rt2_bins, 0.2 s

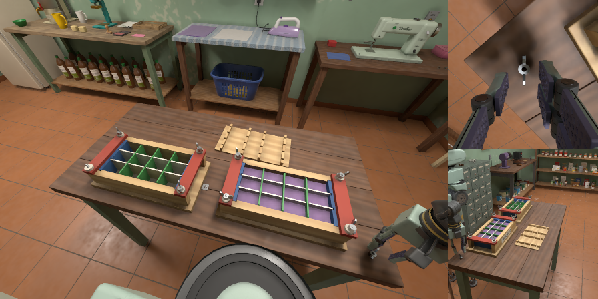R 449 -333 63, 0 0 -100, 61 80 0, 32. Base. Camera 232 21 548, 65 18 -74, 27 -96 0

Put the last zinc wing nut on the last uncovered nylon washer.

0 129 128 110 128 128 128 188 128 128 128
